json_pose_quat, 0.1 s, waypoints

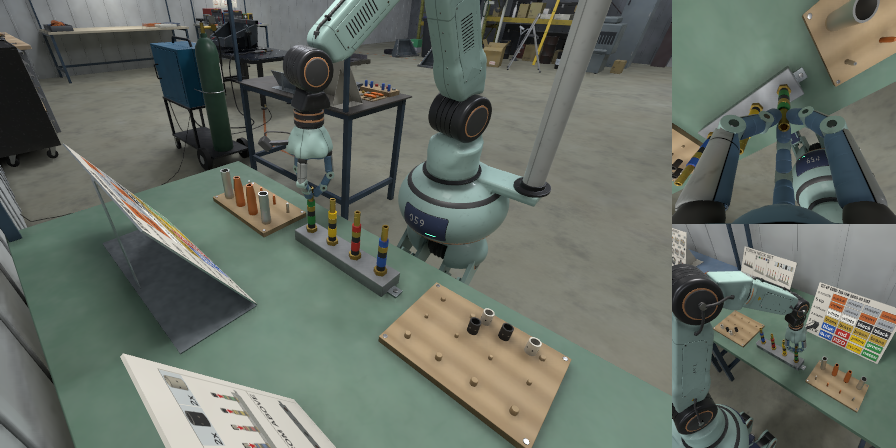R 403 -103 137, 0 0 -100, -90 -44 0, 7, tips 0 -12 146, 10 6 146, -10 5 146. Base. Camera 833 404 496, -59 -58 -56, -71 70 2
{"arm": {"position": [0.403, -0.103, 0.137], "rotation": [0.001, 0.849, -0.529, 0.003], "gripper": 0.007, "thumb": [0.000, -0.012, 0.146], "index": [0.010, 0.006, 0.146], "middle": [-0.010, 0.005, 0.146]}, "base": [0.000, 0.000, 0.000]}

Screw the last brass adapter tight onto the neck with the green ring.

{"arm": {"position": [0.403, -0.103, 0.138], "rotation": [-0.002, 0.693, -0.721, 0.006], "gripper": 0.000, "thumb": [0.000, -0.009, 0.145], "index": [0.006, 0.004, 0.144], "middle": [-0.006, 0.002, 0.144]}, "base": [0.000, -0.001, 0.000]}
